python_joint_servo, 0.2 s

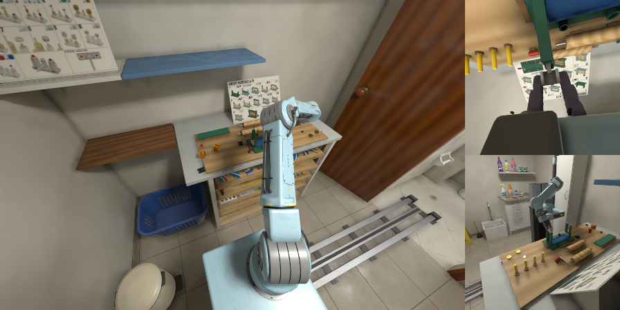R joints 20 59 -48 73 73 71 66, 649 -432 1010, 69 0 -72, -1 100 0, 24. Torso joints 553. Base. Camera 16 156 1543, 65 -25 -72, -35 -94 0
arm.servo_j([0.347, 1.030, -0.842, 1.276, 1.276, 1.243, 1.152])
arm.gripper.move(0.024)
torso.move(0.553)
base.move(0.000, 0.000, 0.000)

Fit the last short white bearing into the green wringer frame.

arm.servo_j([0.347, 1.031, -0.840, 1.282, 1.280, 1.240, 1.145])
arm.gripper.move(0.015)
